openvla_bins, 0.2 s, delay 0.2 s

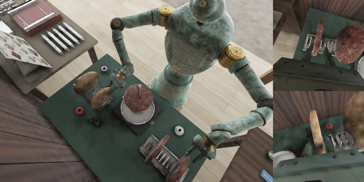R -194 2 994, -66 75 -4, -73 -63 27, 36. L 287 348 760, -48 75 45, -73 -63 26, 36. Base. Camera 1018, 3 -43 -90

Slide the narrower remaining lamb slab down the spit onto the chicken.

127 130 128 128 128 128 83 128 128 128 128 128 128 83 128 128 128
